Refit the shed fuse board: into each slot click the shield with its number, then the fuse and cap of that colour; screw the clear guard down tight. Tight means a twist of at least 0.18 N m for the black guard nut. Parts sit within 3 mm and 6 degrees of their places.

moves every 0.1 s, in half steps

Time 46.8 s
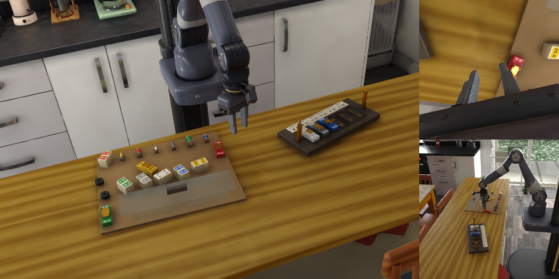C536 R504684517501600499428500431036e486568576

R396494477502490501500
R396494477499490502500
R394492476499490502500
R396494477499492502500
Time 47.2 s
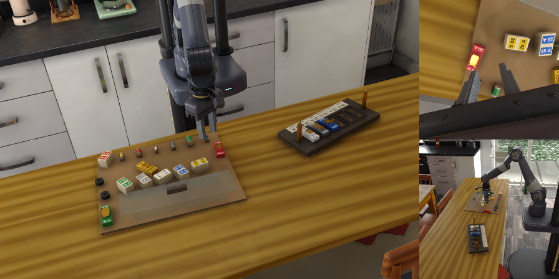C536 R482682511500600500434500425036e476568574

R396496477499492502500
R397498475500494500500
R396502477500494500500
R396506477
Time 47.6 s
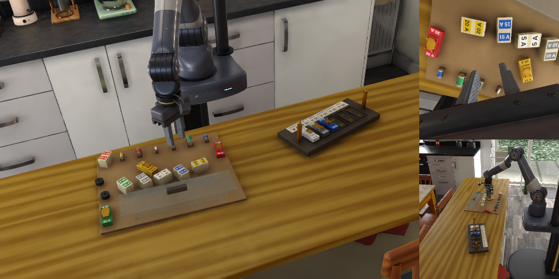C536 R459682506501600500438500422036e465571571

R402514479501498503500
R414524482
R433536485
R458538491
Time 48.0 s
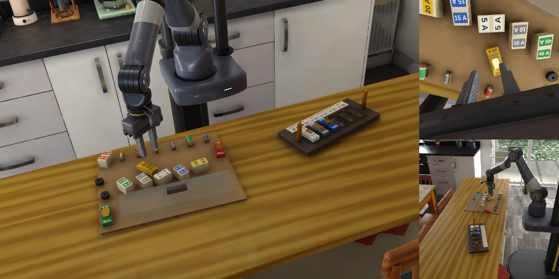C536 R440688501500600500439500421036e456577565

R481532497
R496520499
hold
hold
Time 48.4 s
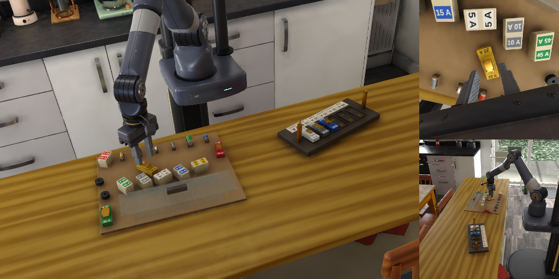C536 R437693500500600500439500421036e454580562

hold
R499500502
hold
R501502503
hold
R502500501
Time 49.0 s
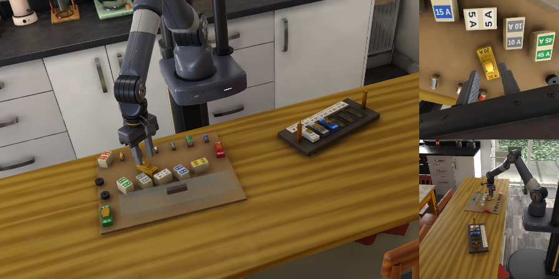C536 R437693501500600500439500421036e454580562

hold
hold
R499510502
R501524503
R501528503
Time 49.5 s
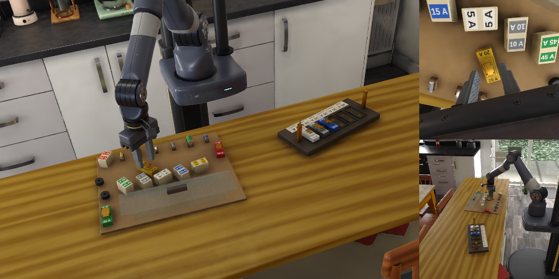C536 R438697501500600500439500421036e454581561

R501524503
R499520502
R499514502
R500506500
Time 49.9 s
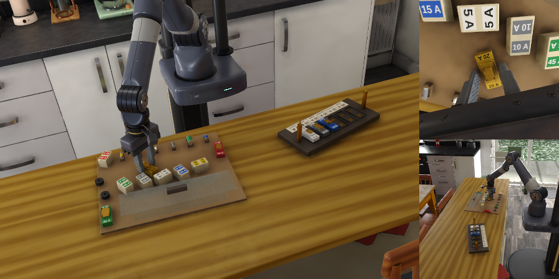C536 R437701501500600500439500421036e453583559

R500502500
hold
hold
R501500503498500499464
hold
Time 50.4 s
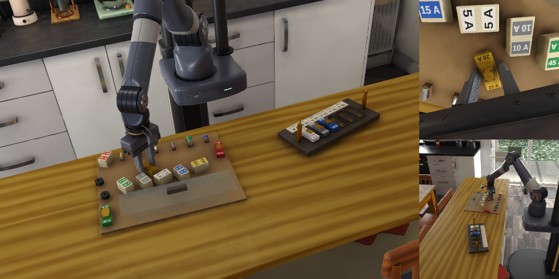C536 R437701501500600500439500421030e453584559

hold
hold
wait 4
R502496501
hold
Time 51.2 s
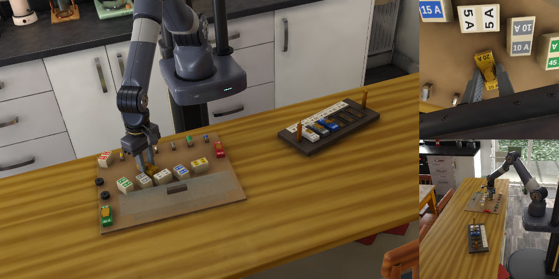C536 R438701501500600499439500421025e453583559

hold
hold
R502482501
R508464503
R532458509
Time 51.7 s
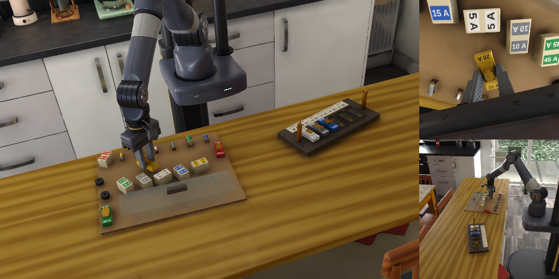C536 R439696501500600499439500421025e454581561

R560462518
R583466523
R595470527500504500500
R599476527501506498500
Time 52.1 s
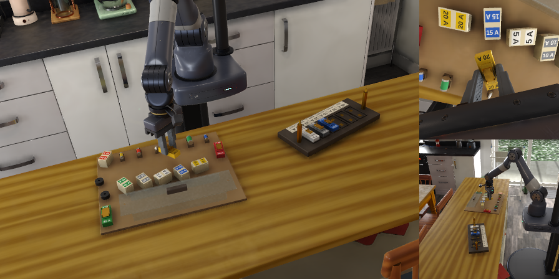C536 R458689506500600499437499422025e464574567

R601480528501506498500
R601482528501506498500
R603482529500506500500
R601484528500508500500
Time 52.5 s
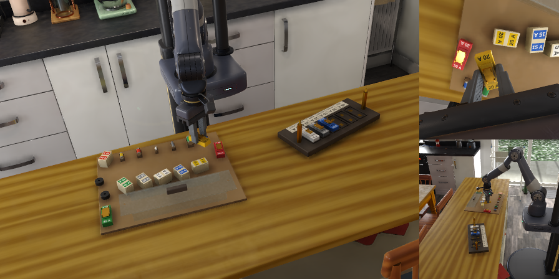C536 R480685512499600500433499425025e474569572

R601484528501510498500
R603484529501510498500
R601484528499508497500
R601484528499510497500
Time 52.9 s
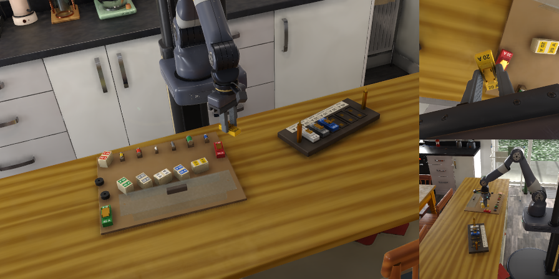C536 R503682518500600500428500431025e484567577

R601486528500510500500
R602484526500510500500
R599484527501510498500
R601484528501510498500
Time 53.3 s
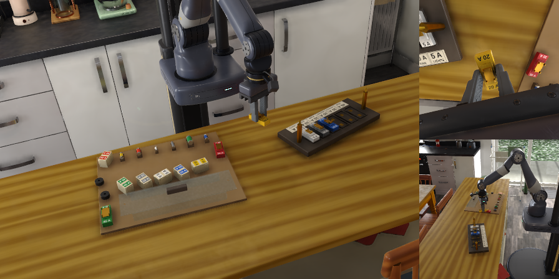C536 R526679524499600500423500437025e493567581

R601486528499508497500
R601486528498508499500
R600484530500508500500
R599486527501508498500
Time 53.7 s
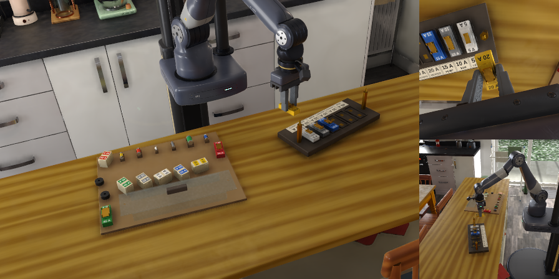C536 R548676530499600500419499442025e503569584

R599488527501506498500
R598494529501504498500
R600500530499504497500
R597514528
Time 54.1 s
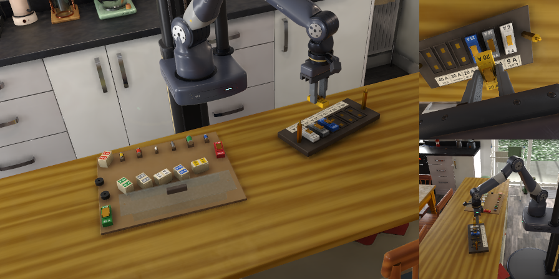C536 R571675536500600500417500445025e514574585

R593526525500502500500
R572542521
R548552515
R523548505499500497500
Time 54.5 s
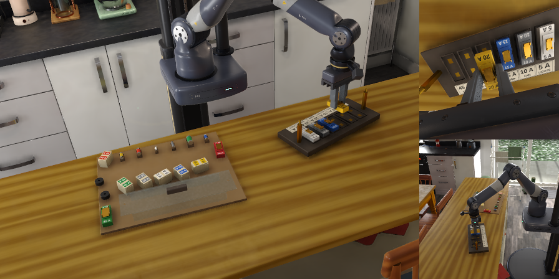C536 R585685540499600500416499445025e526584583

R508538503
R501522503
R496510502
hold
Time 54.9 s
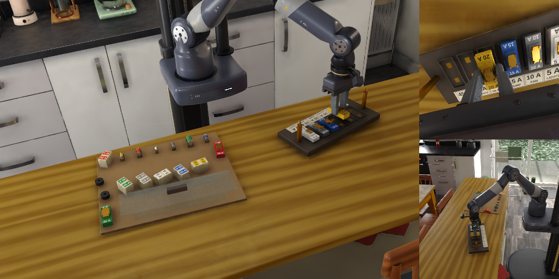C536 R586690540500600500416500445025e528587582

R497498501
hold
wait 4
R494498501
hold
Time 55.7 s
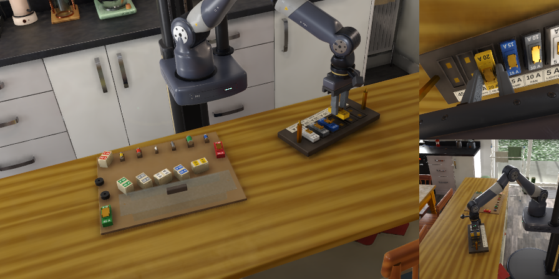C536 R586690540500600500416500445025e528587582

hold
hold
R497510501
R496522502502500501500
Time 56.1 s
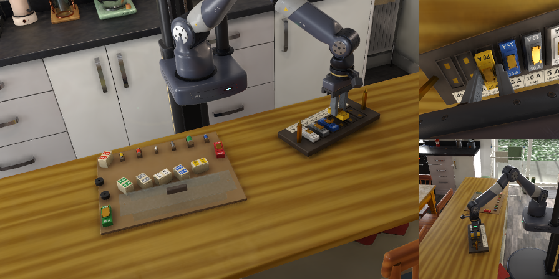C536 R585692540500600500416500445025e528587582

R498524503
R499518502
R497514501
R497510501
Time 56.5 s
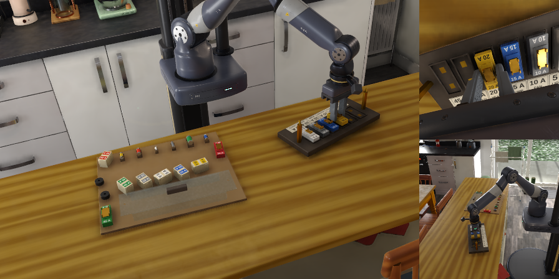C536 R586696540499600501416500445025e530589581

R497508501
R499506502
hold
hold
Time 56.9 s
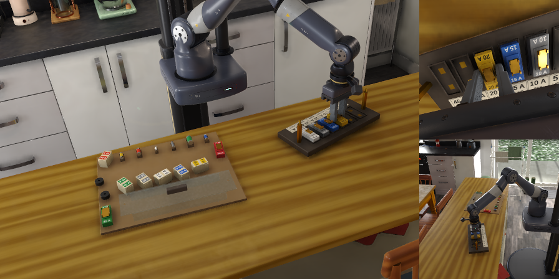C536 R586697540499600501416500445025e530590580

R499516502
R499526502
R499530502
R498532503
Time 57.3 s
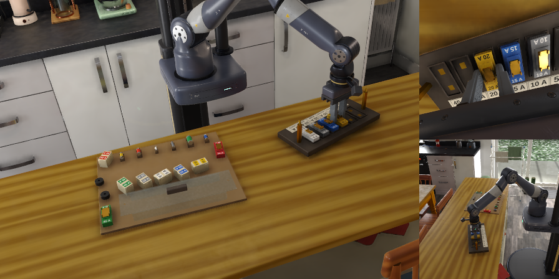C536 R586697540499600501416500445025e531591580

R498534503
R498532503
R498522503
R498510503
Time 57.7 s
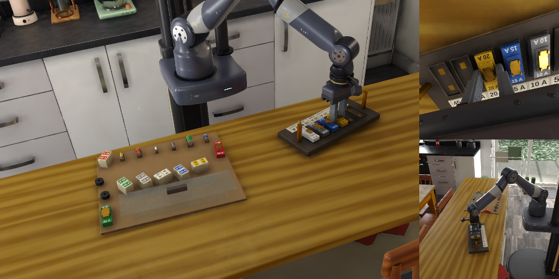C536 R586697540500600500416500445025e531590580

R498502503
R498496503
R498494503
hold
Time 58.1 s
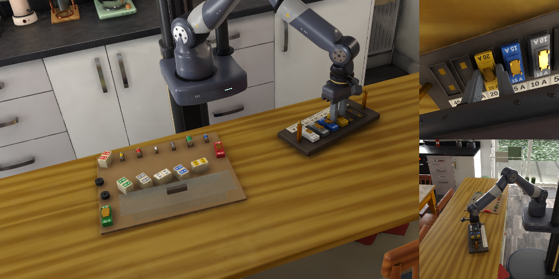C536 R586697540499600500416500445025e530590581

R496494502
hold
hold
hold
R499500502
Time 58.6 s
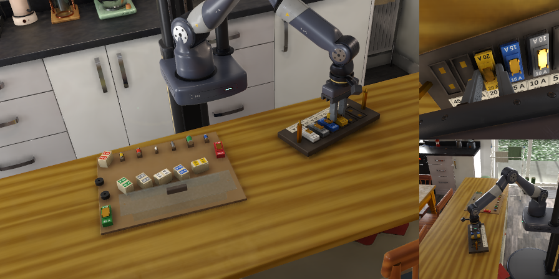C536 R586696540499600501416500445025e530590581

R499502502500500500510
R499502502500500500505
hold
R497498501
hold
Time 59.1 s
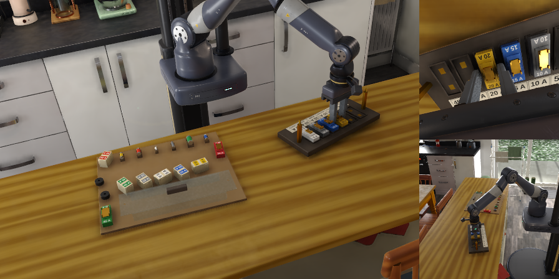C536 R586697540499600501416500445030e530590581

R497492501498500499500
R498488499
R500488500
R498492499
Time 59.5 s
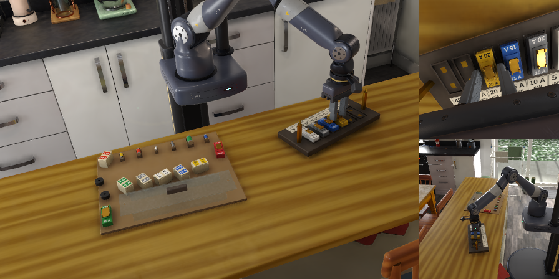C536 R586695540500600500416500445030e530589581

R497496501
hold
R499498502500500500470
hold
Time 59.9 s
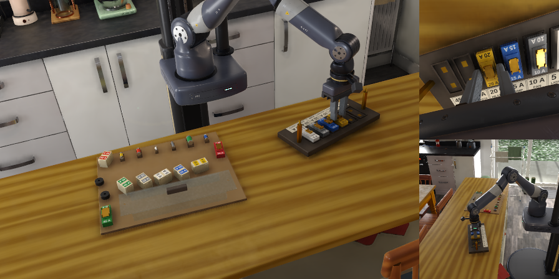C536 R586695540500600500416500445023e530589581

hold
hold
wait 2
R496502502
R496506502
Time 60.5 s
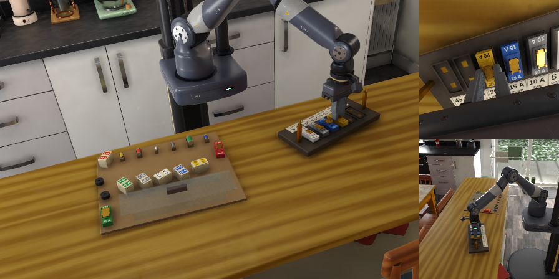C536 R586695540500600500416500445018e530589581

R497516501
R497526501500500500500
R496532502
R498538503
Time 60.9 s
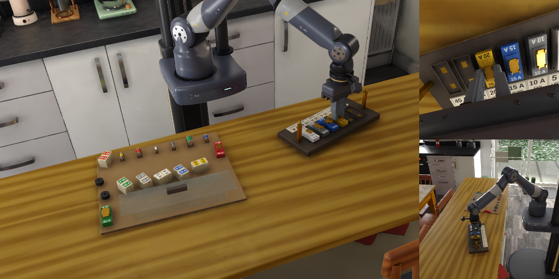C536 R586695540500600499416500445018e530589581

R498540503
hold
hold
R498520503
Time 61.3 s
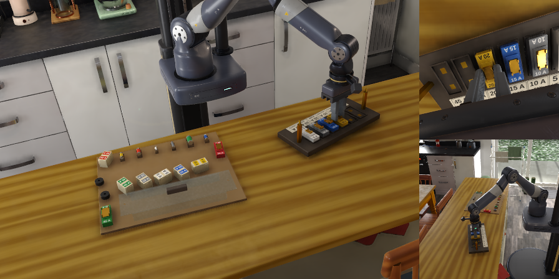C536 R586696540500600499416500445018e530589581

R498504503
R498498503
R498492503
hold
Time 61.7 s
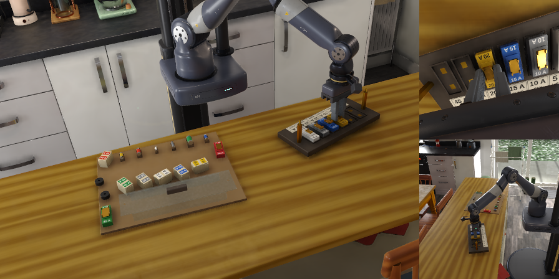C536 R586696540500600499416500445018e530589581

R498490503
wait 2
R498490503502500501510
R498490503502500501505
hold
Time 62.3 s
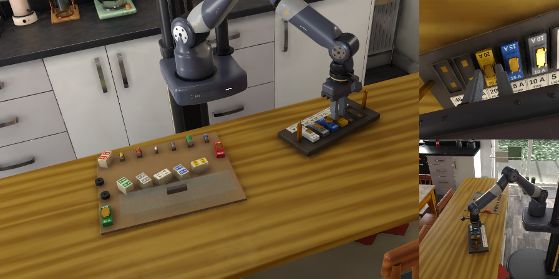C536 R586695540500600500416500445023e529588581

hold
R496492499
R494476498
R477466495
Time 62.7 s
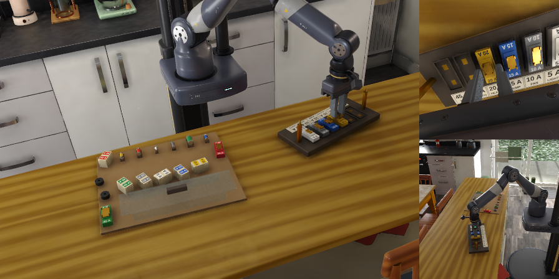C536 R585691540500600500416500445023e529587582

R450468489500502500500
R424474484500504500500
R407480477500508500500
R398486476500512500513
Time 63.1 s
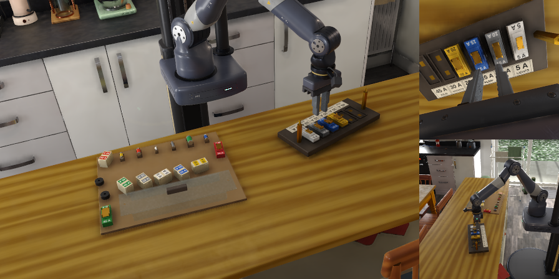C536 R568686536500600500414500449023e519579582

R397492475500516500500
R396494477500518500500
R397496478500520500500
R398496476500522500500
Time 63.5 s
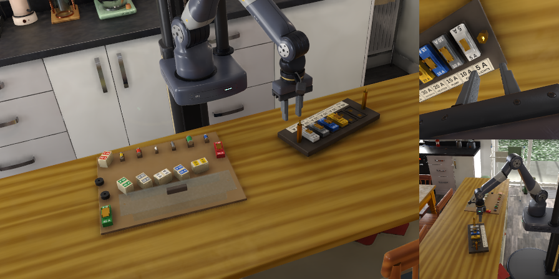C536 R545686530500600500407500462036e507573580

R397498475499522502500
R397498475499520502500
R397498475500520500500
R396500477500520500500
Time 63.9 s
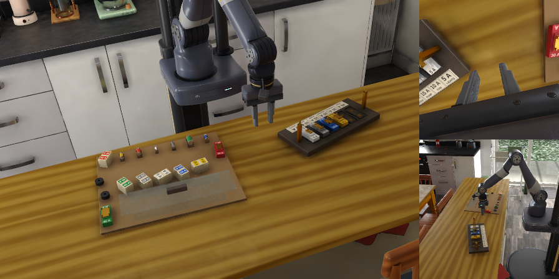C536 R523685525501600500403501478036e496569579

R396502477499518502500
R398504476499514502500
R398508476500510500500
R411514480500506500500
